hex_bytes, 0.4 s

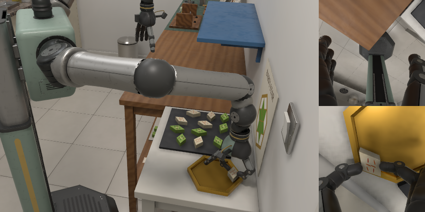R 259 711 753, 1 100 -1, -72 2 69, 25, tips 0 -24 129, 23 92 138, 0 19 131, -23 92 138. L -47 468 1322, 0 100 0, 37 0 -93, 126, tips 0 76 145, 23 -74 147, 0 -74 147, -23 -74 147. Base. Camera 741, 1 52 86, 100 -2 0

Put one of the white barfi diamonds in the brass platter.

80280482C7FA8087FFC888007D080F8007FD80A8008418138007FD80A800800800800800800000800800800800800800800800800800800800800800800
